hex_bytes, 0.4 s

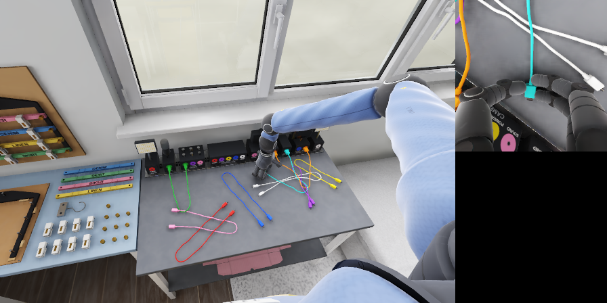R 229 956 704, 11 99 10, -65 14 -74, 11, tips 0 -20 159, 15 9 161, -15 17 160. Base. Head -16 49. Camera 961, 3 75 66, 100 -3 0

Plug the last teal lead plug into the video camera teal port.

7FF7D96F580480481AFFF8008137F58007E87F58007E17F6800800800800800
